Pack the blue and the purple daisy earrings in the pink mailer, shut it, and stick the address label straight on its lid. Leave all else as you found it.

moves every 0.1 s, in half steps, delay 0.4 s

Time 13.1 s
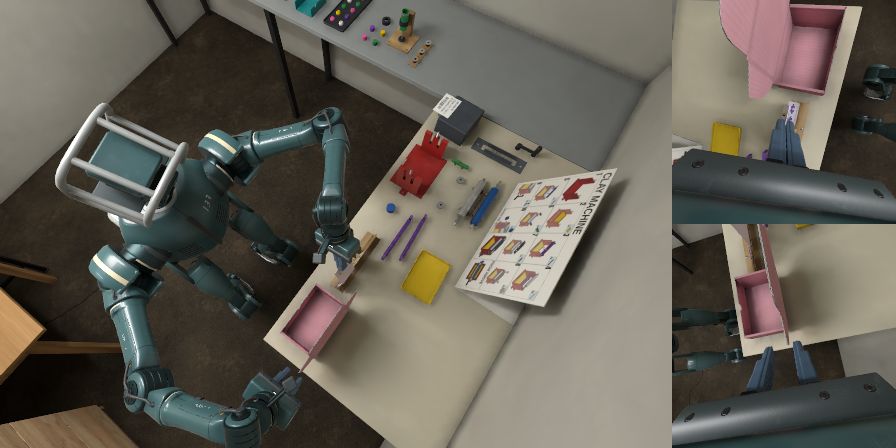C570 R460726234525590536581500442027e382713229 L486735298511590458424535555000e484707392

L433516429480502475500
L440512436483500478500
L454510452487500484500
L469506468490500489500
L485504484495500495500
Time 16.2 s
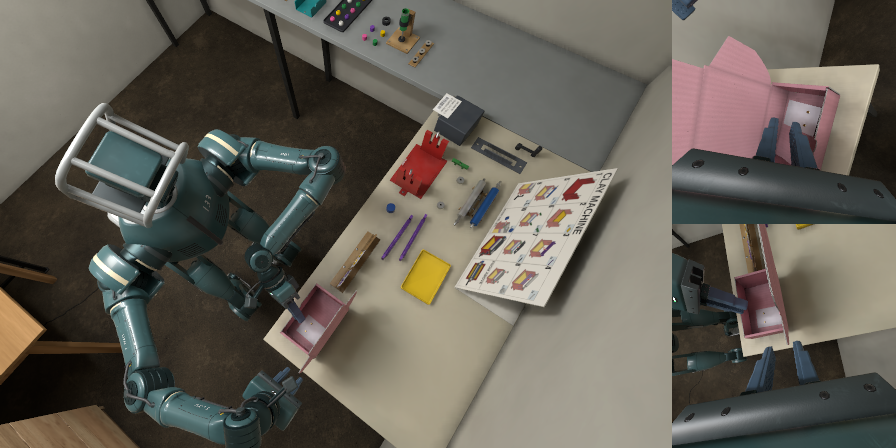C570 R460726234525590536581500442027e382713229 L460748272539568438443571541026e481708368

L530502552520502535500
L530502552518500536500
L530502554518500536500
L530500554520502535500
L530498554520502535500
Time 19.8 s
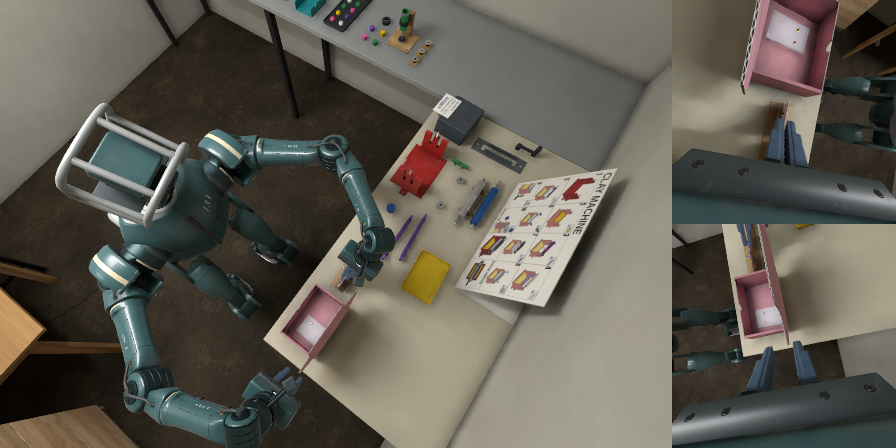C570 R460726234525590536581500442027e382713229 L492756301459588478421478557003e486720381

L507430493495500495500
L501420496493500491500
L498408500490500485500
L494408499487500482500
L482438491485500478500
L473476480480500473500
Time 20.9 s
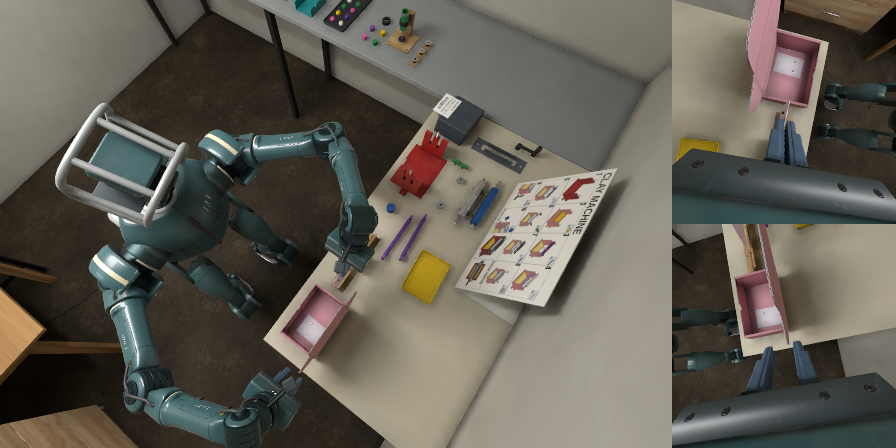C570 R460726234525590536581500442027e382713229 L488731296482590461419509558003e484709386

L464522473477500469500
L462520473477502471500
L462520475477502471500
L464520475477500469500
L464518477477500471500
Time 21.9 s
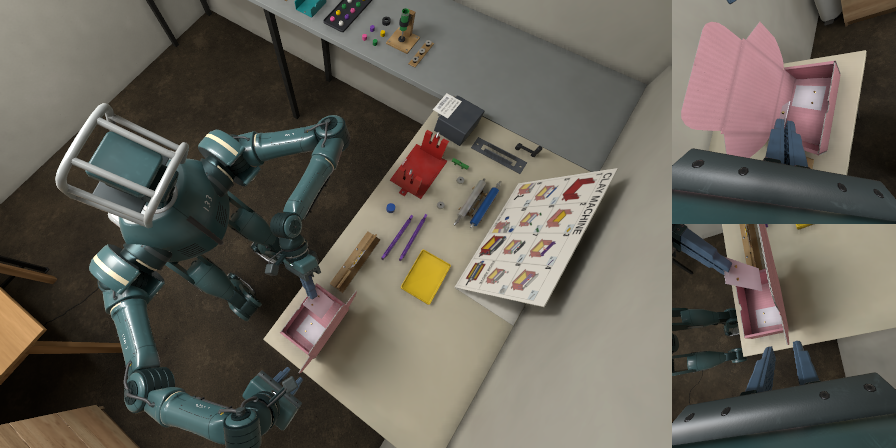C570 R460726234525590536581500442027e382713229 L468741283526565429442569543003e485712390

hold
L507524495e502506500
L515546492502498500500e503516493
L519562489e505530491
L521564489502498502500e505534491
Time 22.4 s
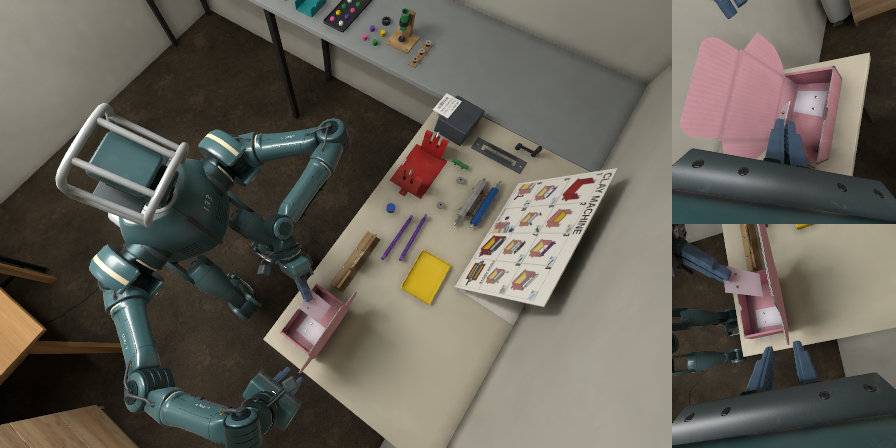C570 R460726234525590536581500442027e382713229 L467742282528562427445573540003e485713389

L515556490502498502500e505528493
L511544492
L507534495
L506528497500500500510
L504518497
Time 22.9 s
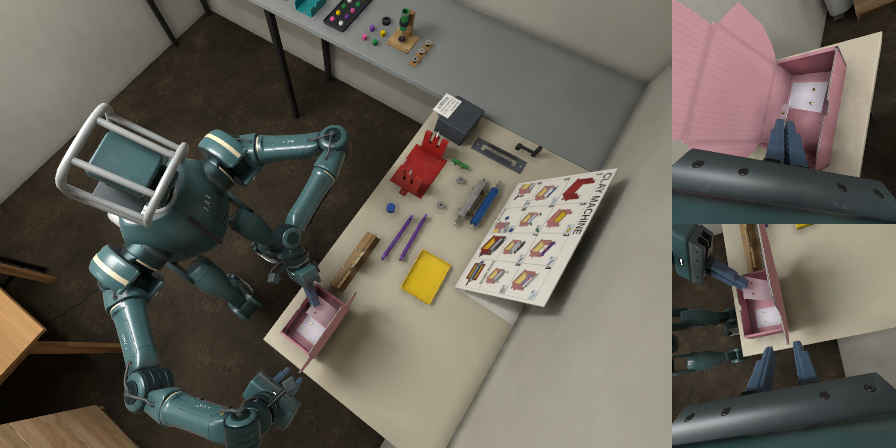C570 R460726234525590536581500442027e382713229 L471756279529563428444572541003e486719387

hold
L500500500
hold
hold
hold
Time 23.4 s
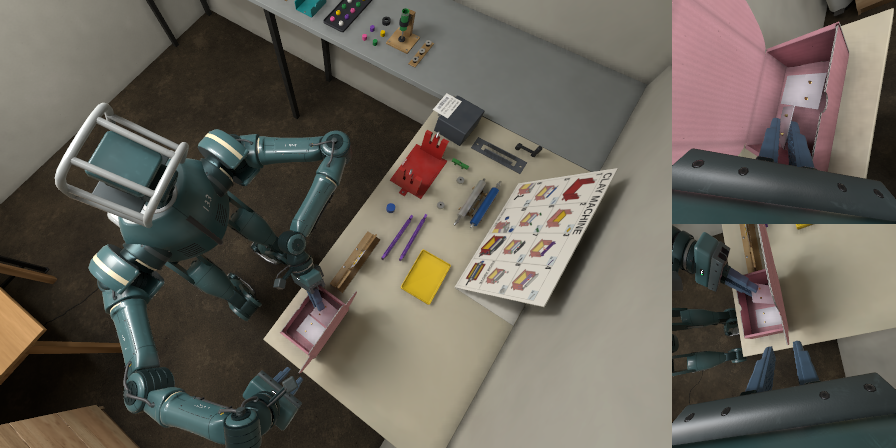C570 R460726234525590536581500442027e382713229 L473762278529563428444572541013e486723386

L496484513
L489466524
L488444530
L490434530502500502513
L502428528507500507500e492452529
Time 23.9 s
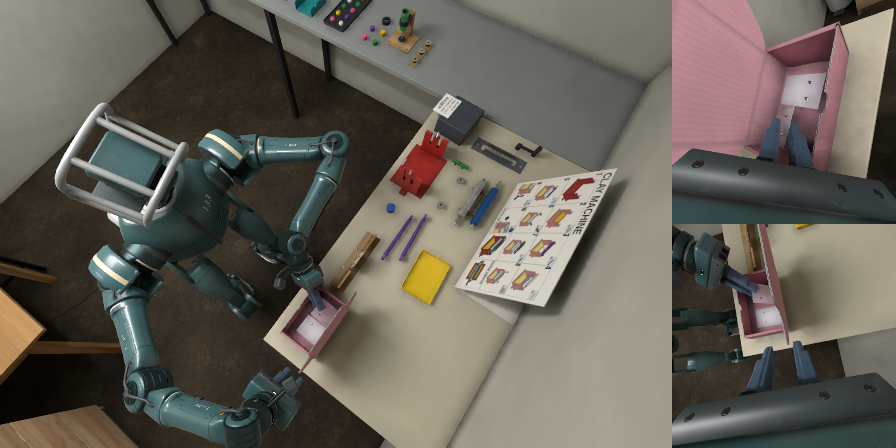C570 R460726233525590536581500442027e382713229 L472761279529563429444572541013e486722387

L514430526510500515500
L530442524515500522500
L539454520521500529500
L543460518521500531500
L541462518521500531500
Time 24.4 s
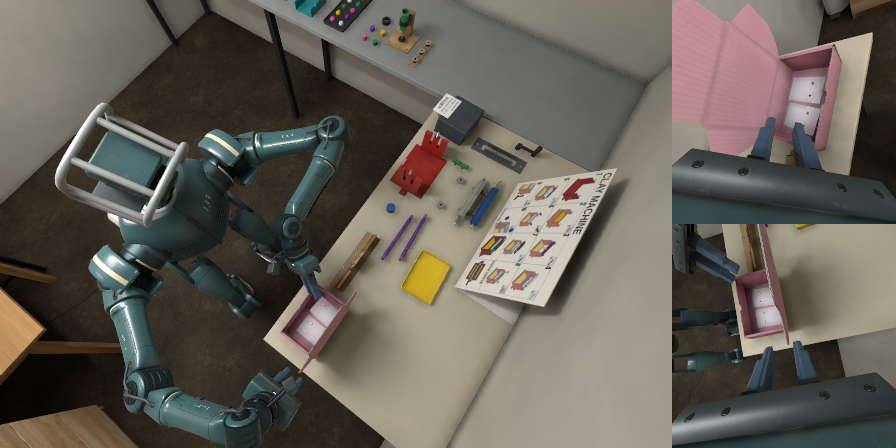C570 R460726234525590536581500442027e382713229 L472744287526568431440567543026e485712394

L541460518521502531500
L541460516521502533500
L546466509521500533500
L550474496521500531500
L554488482520500527500
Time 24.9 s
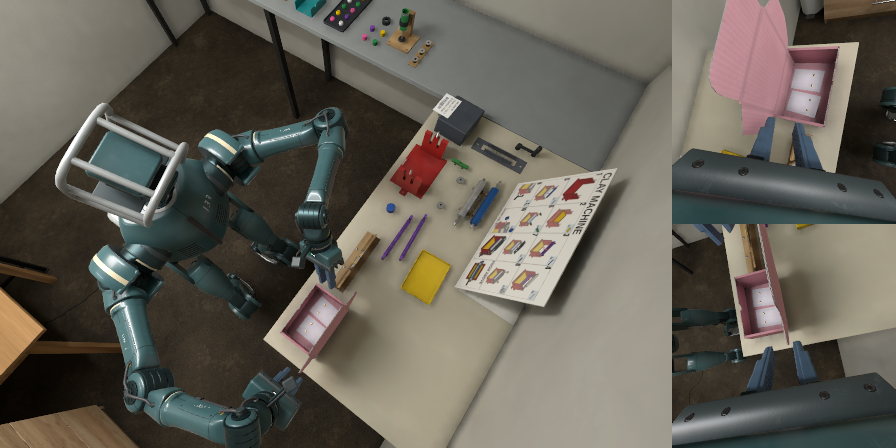C570 R460726234525590536581500442027e382713229 L483733292505583445426540554026e484708394

L554498470518500526500
L544504469513500520500
L533504477510500513500
L519502489
hold
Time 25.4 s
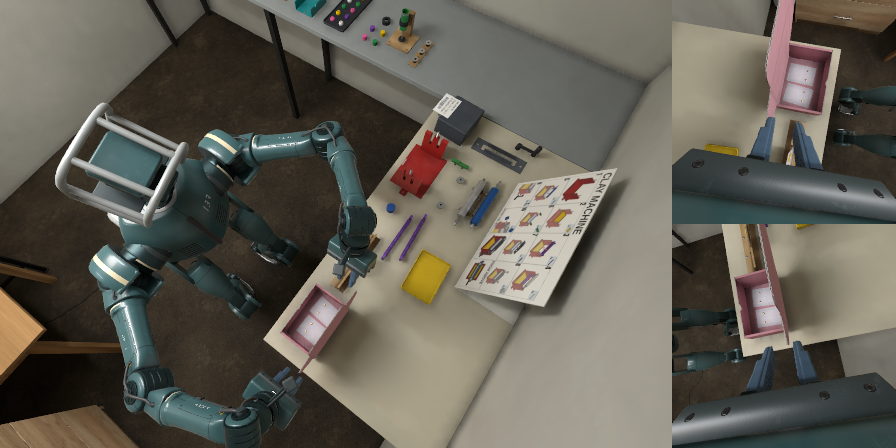C570 R460726234525590536581500442027e382713229 L495727290479590461420507559026e482706377

hold
hold
R504520501500502500497 L502524498500498500500
R507540503 L501550494500496502500
R509552505500504500500 L498562488500496502500
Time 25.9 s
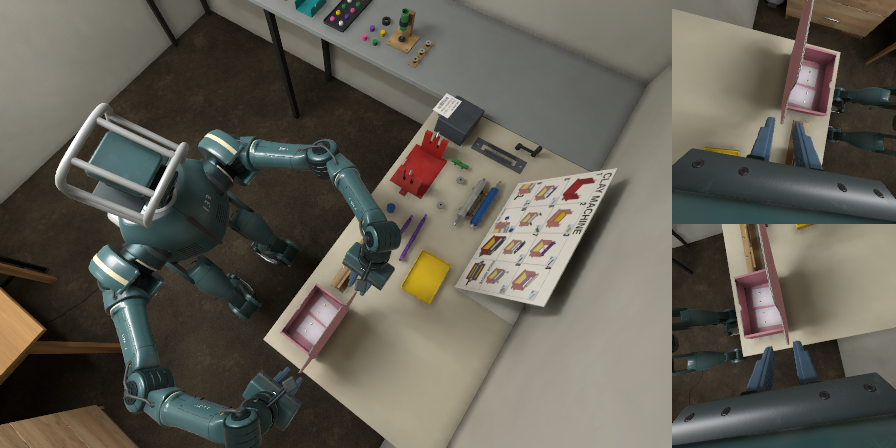C570 R460726234525590536581500442027e382713229 L500728287474590465420500560026e480705368

R509550509 L492556485
R508548513 L487550484
R510544515 L490542485
R510538515 L495524491
R510530513 L497508496
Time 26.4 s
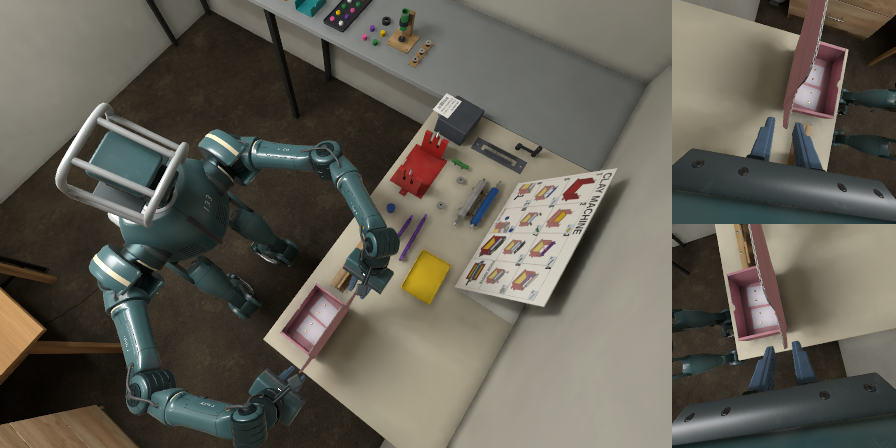C570 R462736235526590535580500440024e380718227 L499739285474590464418500558026e482711370

R505518507
hold
hold
R500500500500502500484 L500500500500500500474
hold
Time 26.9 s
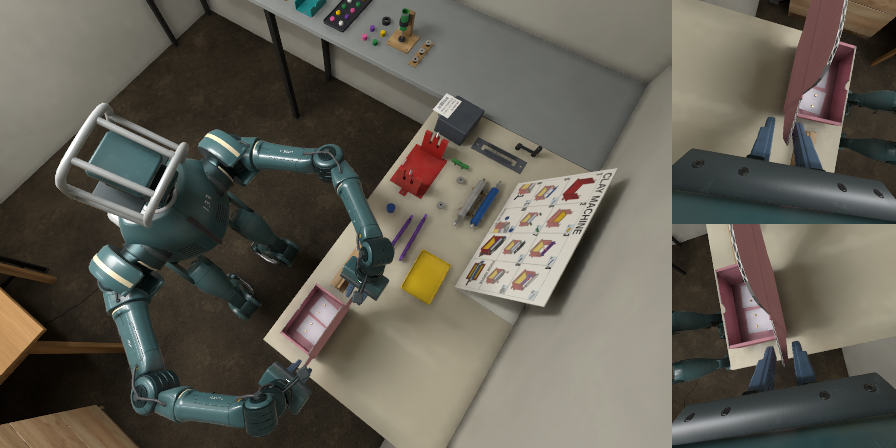C570 R464744238526590535580500440024e381723227 L498745283474590464418500558026e483713369

hold
hold
hold
hold
hold
hold
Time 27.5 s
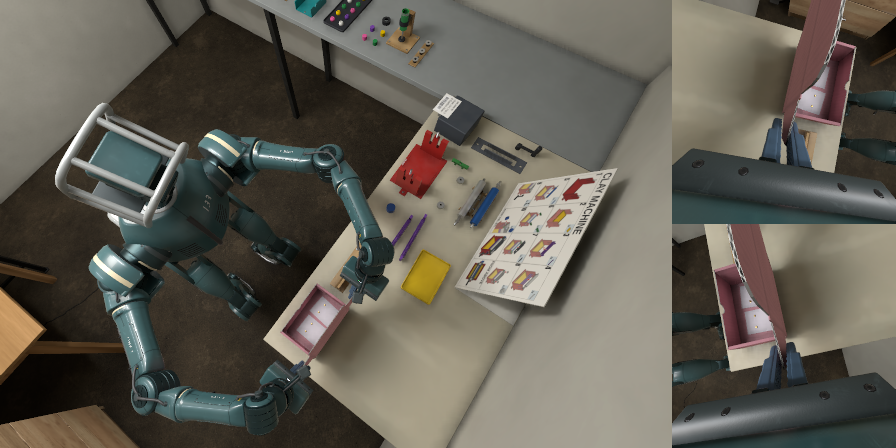C570 R464745238526590535580500439005e380723226 L498745283474590464418500558002e483713369

R494500503500514498500 L496500503498486498500
R491500507497530496500 L493500505497470494500e507490544
R487500510497536494500 L489502508495464495500e507488549
R490500512497536494500 L487502508495464495500
R491502509499536494500 L489502506495464497500
R491502509499536492500 L489502506495464497500
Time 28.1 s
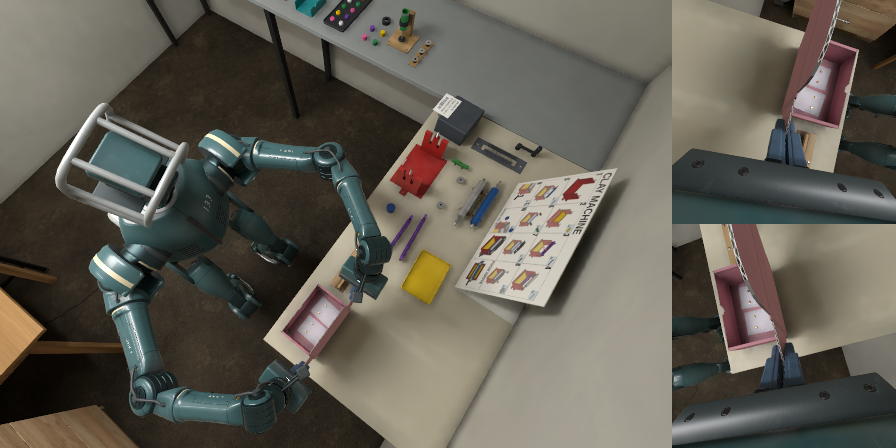C570 R464745238529590532575499434005e379723226 L497745283478590462415501552001e483713371

R491502509499536494500 L488502504493464497500
R494502511499536494497 L488502504493464497500
R494502511499536494500 L488502504493464497500
R494502511499536492500 L488502502493464497500
R494502511499536492505 L488504502493464497500
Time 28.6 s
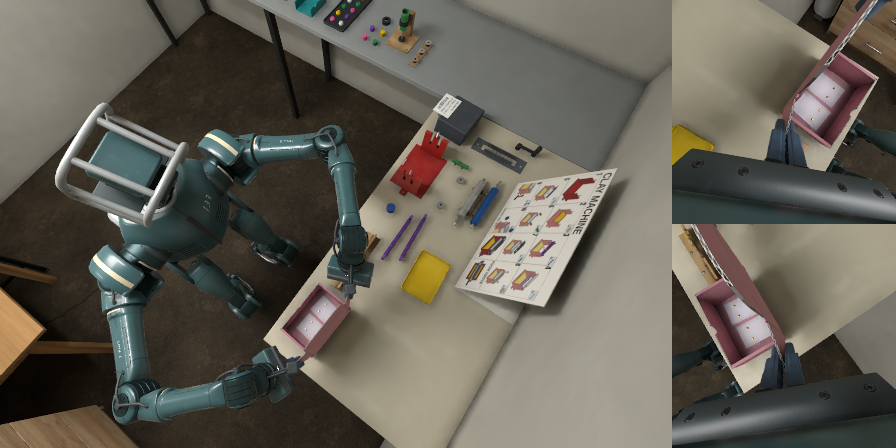C570 R461745241545588517546493412005e368725221 L494745285498588452402507518001e484710384

R496502511501536494500 L488504502491464497500
R496502511503536493500 L490504501491464497500
R496502513503536491500 L488504500491464497500
R498502512503536491500 L488504498494464499500
R498502512503536491500 L488504498492464499500e494480487
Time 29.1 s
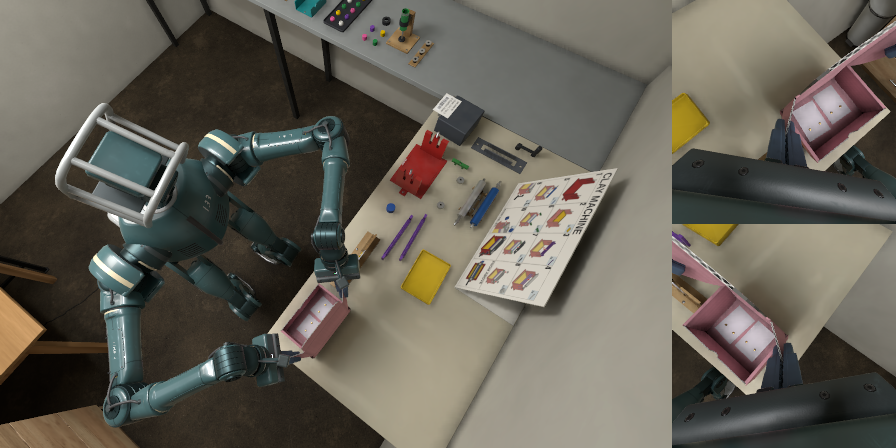C570 R459746244554584499514489402004e364724220 L490745286516584449402510485001e484707388

R500504512503534491500 L490504498492464499500
R500504512501534492500 L490504498492464499500
R500504512503536491500 L490504498492464499500
R500504510504534489500 L490504498490466500500
R502504512510522488500 L491504495491470497500
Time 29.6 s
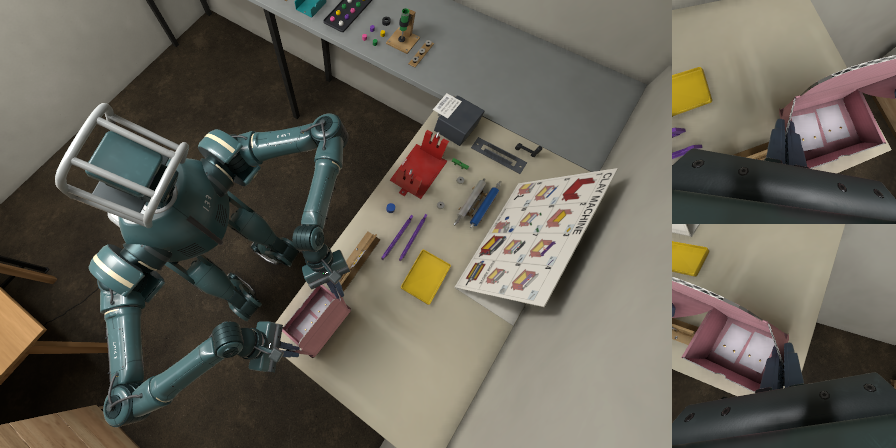C570 R459746247557580482482491402004e366724220 L487746285534580450412508453001e482703386

R502504512518510487505 L493504497491474497500
R502502512522504485500 L493504497491476497500
R504502512522502483505 L493504497491478497500
R504502514519504481500 L491504497491478497500
R504504512515506481505 L493506497490478498500e492492475
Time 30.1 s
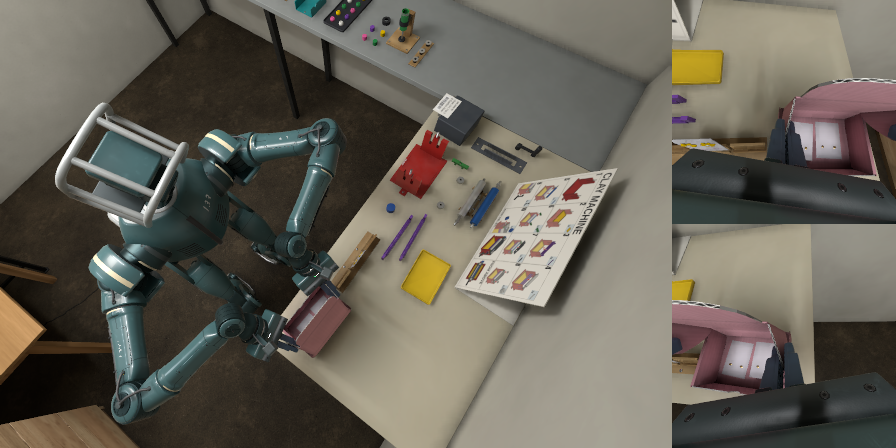C570 R459747250560576474459502409008e368726221 L485747285549575455429504429001e482701380

R504504514515506481500e483514496 L493506497490478498500
R504504512513506480500 L493506497489478496500
R500506510505504481500 L492508501486486488500
R493512509495502483500 L491514505485496480500
R491516509491500483500 L491516507484500476500
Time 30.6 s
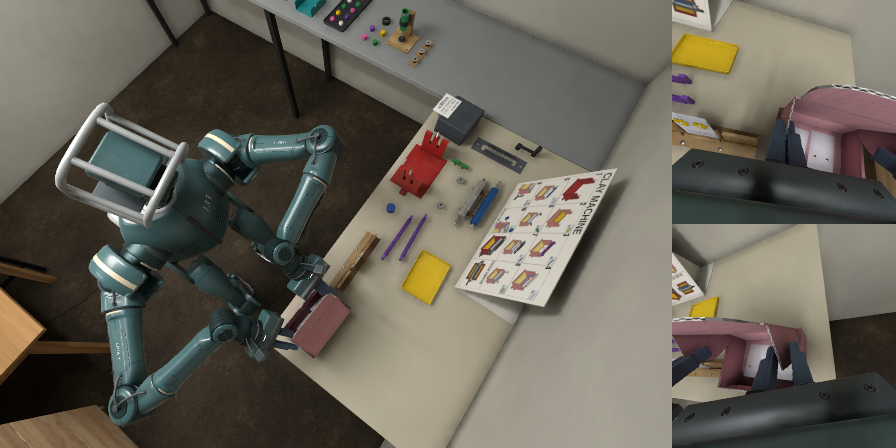C570 R460748253570569483457521412018e364730220 L483748284558570459444498417001e481701376

R489518508490500485500 L491516505484500474500
R491518505490500485500 L493518505484500474500
R493516505489498483500 L493518505482500474500
R493518505489498483500 L495518505482500474500e498518472
R493516505490498485500 L494516503484502476500e496514472
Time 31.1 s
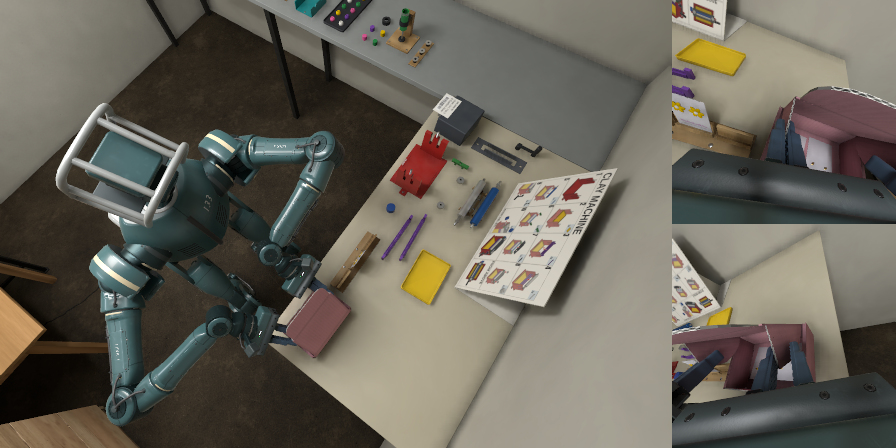C570 R459751255580557481460528413018e359735219 L481751285570555455450493414001e480702372

R494510501491494493500 L497510505495506483500
R493506497490490503500 L501506504506512487500
R493502495489488508500 L503500504513514490500
R495500495489488508500 L505500505513514492500
R497500496 L503500504507508495500
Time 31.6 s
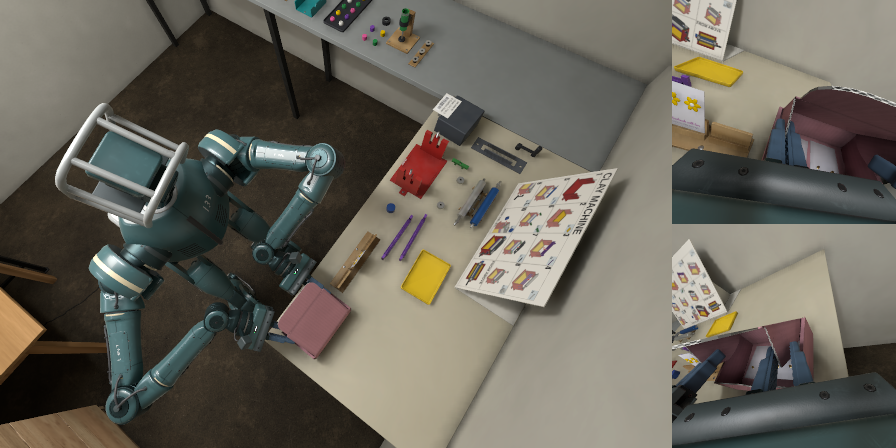C570 R457755256587543478465523409018e354742219 L479755286579530447446493416001e480707366

R500500498498496502500
hold
R500500498
R496498501 L500500500
R480490503
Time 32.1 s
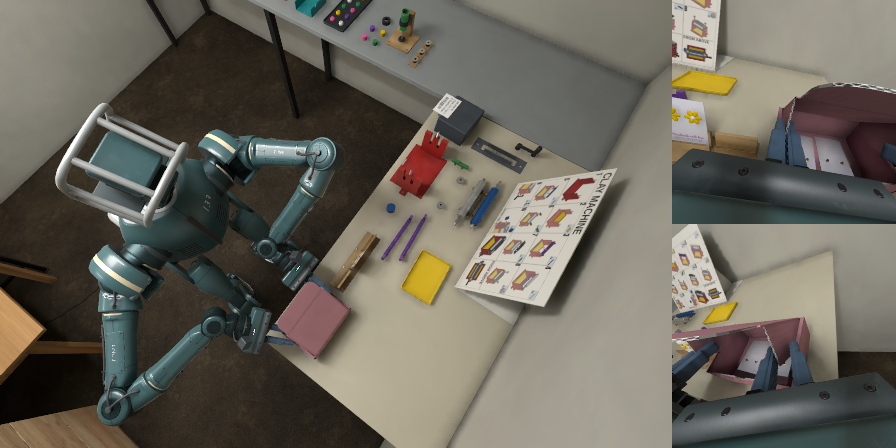C570 R456756255587546482472515405018e351739218 L480755287576529442439502421001e481705370

R462482506498498500512
R455476499497490505500
R458478490493482509500
R461480482492474513500
R464484477492468515500
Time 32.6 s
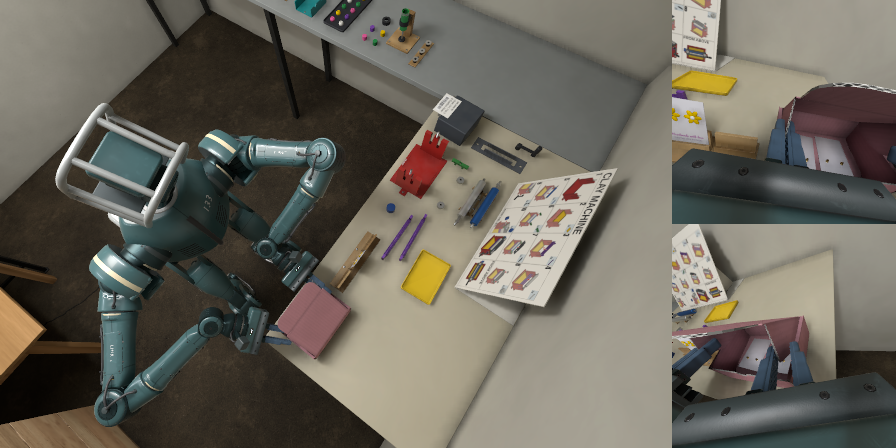C570 R452754256587546482473515405022e347738217 L480755287576529442439502421001e481705370

R466482473491466518500
R470482472490466516518
R479476479490466516500
R492470487491466518500
R510462500491466518500e538474494
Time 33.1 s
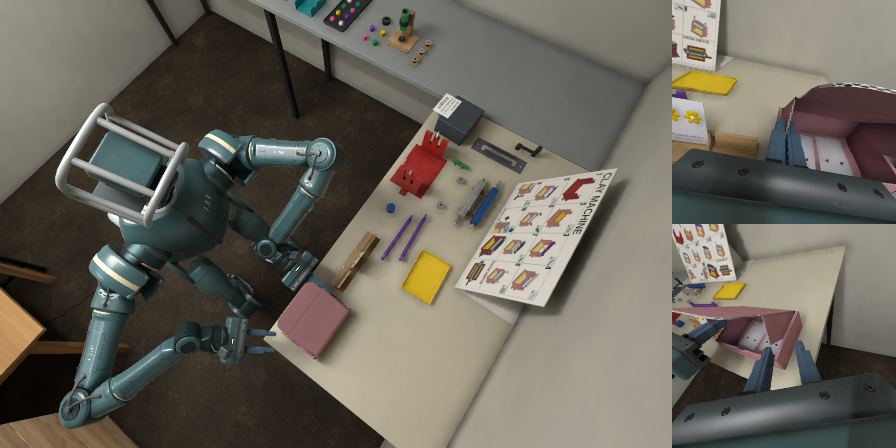C570 R442749252584555497491508401030e333731217 L480755287576529442439502421001e481705370

R528454510493466517500
R537448515490466516500
R537448515490466516500
R536446513490466516500
R537450515491466518500
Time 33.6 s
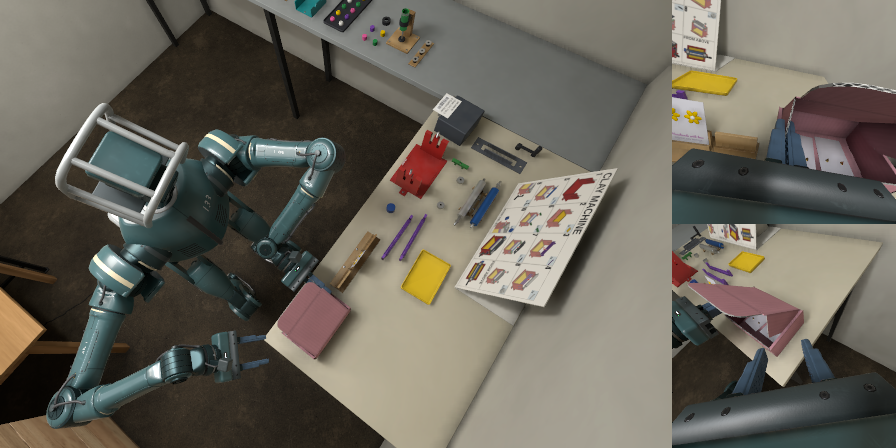C570 R441739249571569518524500403048e334724217 L480755287576529442439502421001e481705370

R538462521490466516500
R539478529490466516500
R540500536492468515500
R543518542492468515500
R541524544490468516500
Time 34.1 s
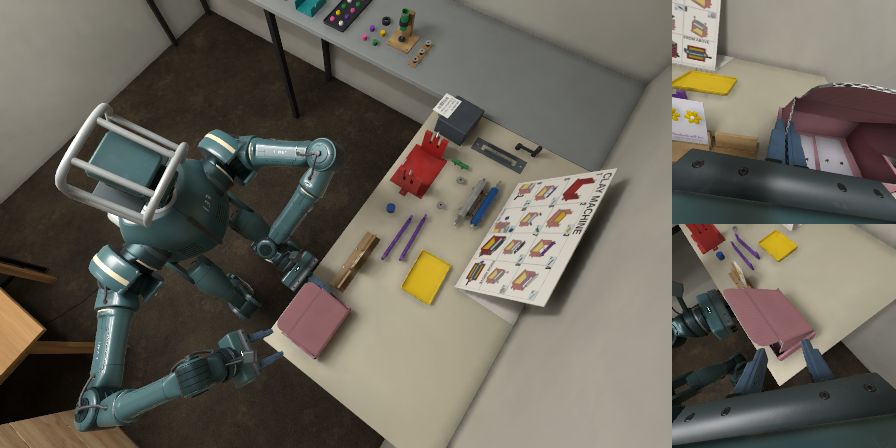C570 R451726253551580531553498415048e358716219 L480755287576529442439502421001e481705370

R539524545492470515500
R532518536494476511500
R522514523495484507500
R512508510496492503500
hold
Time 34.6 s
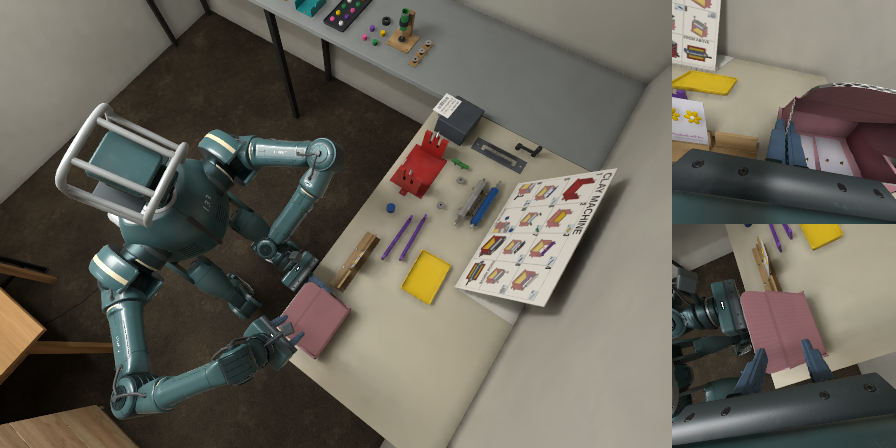C570 R461729264529589536576502435048e379712228 L480755287576529442439502421001e481705370

R500500500500500500500
hold
R500500500
R499508504
R497514509
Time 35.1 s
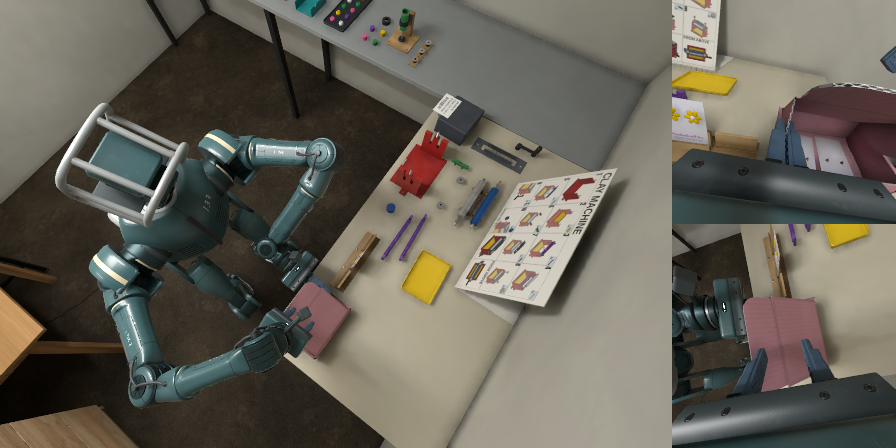C570 R464731267523591536581503441048e385712231 L480755287576529442439502421001e481705370

R492520511
R485524510
R485530510
R487532508502500502500
R493534505508500511500
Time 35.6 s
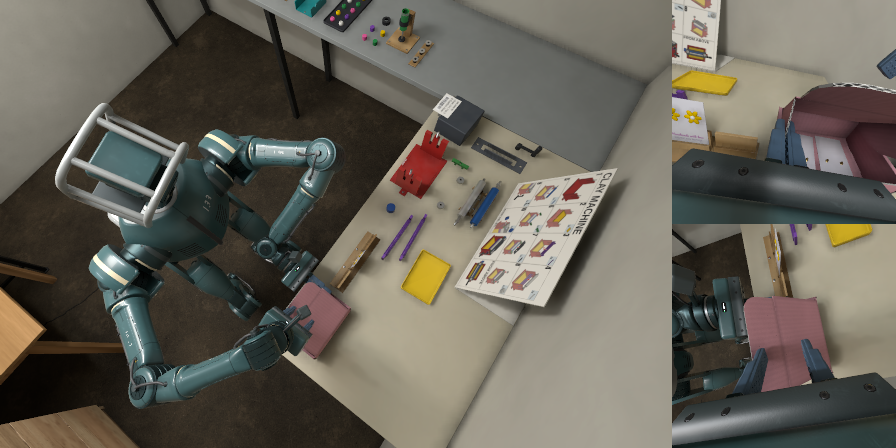C570 R463733269523591536581503441048e384713230 L480755287576529442439502421001e481705370

R498534502511500517500
R502528500503498506500
R502518498493498491500
R502514498490500487500
R504514497493500491500
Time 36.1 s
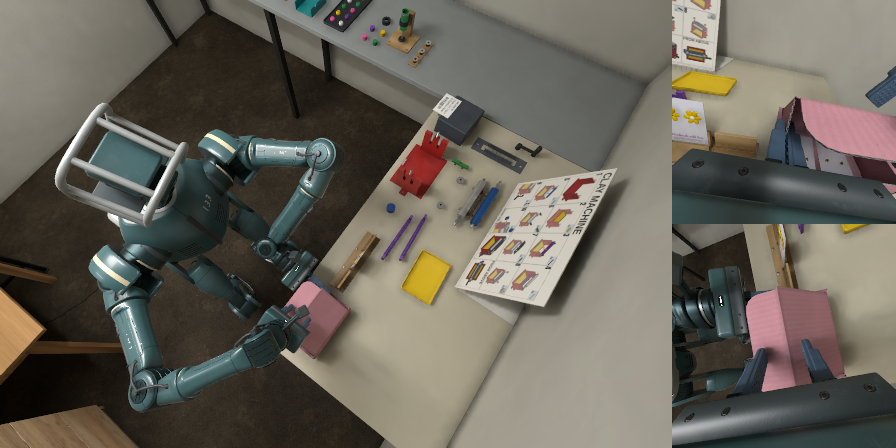C570 R461741270518590540580511441048e384717229 L480755287576528442439502421001e481705370

R504512497495500495500
hold
hold
hold
L502500500502500502517
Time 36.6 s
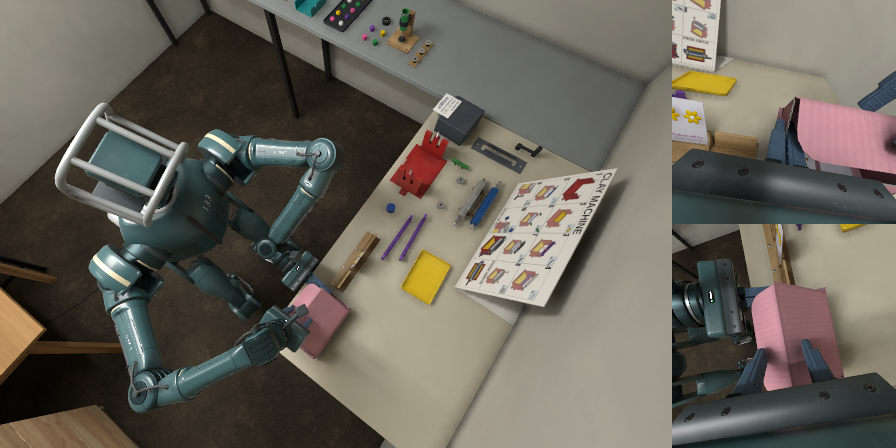C570 R462744270524590535581501441048e381718228 L480755287576528442439502421001e481705370

hold
hold
hold
hold
hold
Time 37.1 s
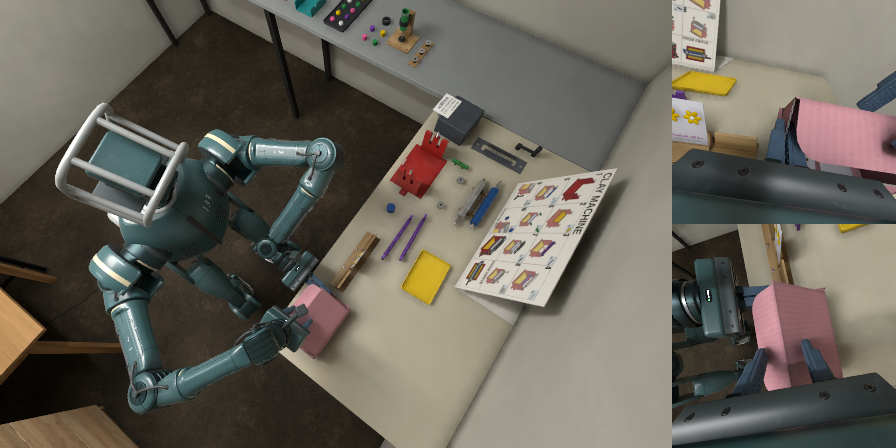C570 R462744270524590535581501441049e381718228 L480755287576529442439503421006e481705370

L489494506
L472488518
L470486531503500506500
L482486539506500515500
L498486543510502525500e503474574
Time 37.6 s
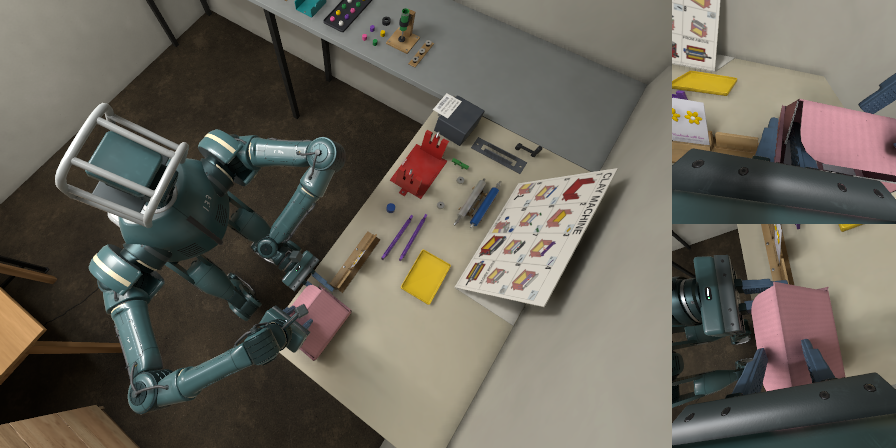C570 R462744270524591535581501441048e381718228 L479755288576529442439503421018e481704370

Re498490500 L509488545513504532500
L515488544515506534500
L517486544515506534500
L523486529515504534532
L535484507514504536500
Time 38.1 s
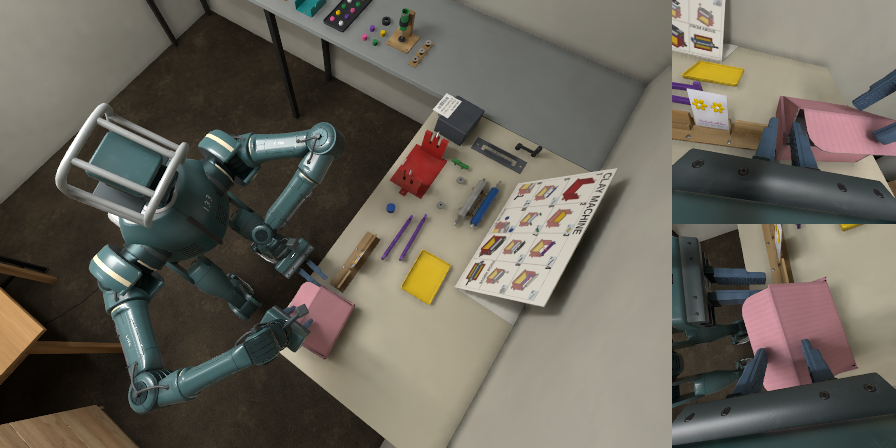C570 R462745270524591535581502441048e381718228 L476751298569545443437498422018e481700384

L547482487514504536500
L557478473516506536500
L559476463516506536500
L559476461515506534500e504492457
L552482454515506534500
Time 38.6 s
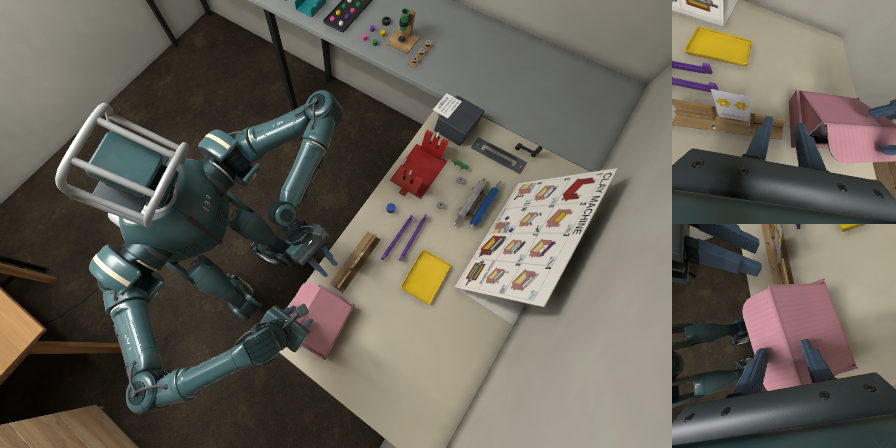C570 R462744270524591535581501441048e381717228 L484747303548571448436487424040e479699402

L540494443513504534500
L521514428513504534500
L501530413513504532500
L489542403513504530500
L485546401513504530500
